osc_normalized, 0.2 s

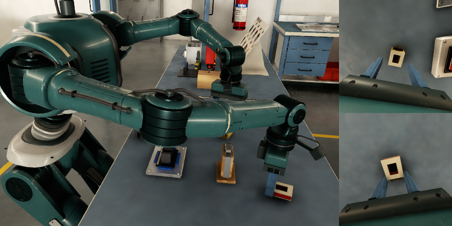R 591 -149 24, -1 1 -100, -29 -96 0, 42. L 484 136 69, 1 0 -100, -93 37 0, 68. Base. Camera 419 -772 505, -13 89 -43, 99 15 1

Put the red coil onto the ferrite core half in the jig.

[-0.098, 0.027, 0.243, -0.001, 0.003, 0.028, 0.42, 0.000, 0.000, 0.000, 0.000, 0.000, 0.000, -0.24, 0.000, 0.000, 0.000]
